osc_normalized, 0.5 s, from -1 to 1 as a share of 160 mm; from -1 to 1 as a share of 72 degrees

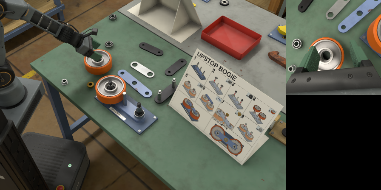R 340 -341 139, 29 -65 -70, -92 -40 0, 71. Base. Camera -736 -820 1229, 61 15 -78, 23 -97 0

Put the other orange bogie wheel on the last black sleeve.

[0.185, 0.099, -0.214, 0.004, 0.001, 0.060, -0.51, 0.000, 0.000, 0.000]
